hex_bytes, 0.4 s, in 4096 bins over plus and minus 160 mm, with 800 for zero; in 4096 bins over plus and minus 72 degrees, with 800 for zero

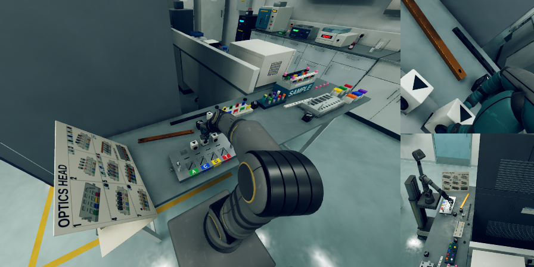R 22 502 462, 1 100 0, -45 0 89, 11, tips 13 23 104, 13 55 105, 6 38 53. Base. Camera 583, 0 72 70, 100 0 0

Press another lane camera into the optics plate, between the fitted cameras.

7F38038527E88077E4FFF7ED7F87FE800800800800800800800800800
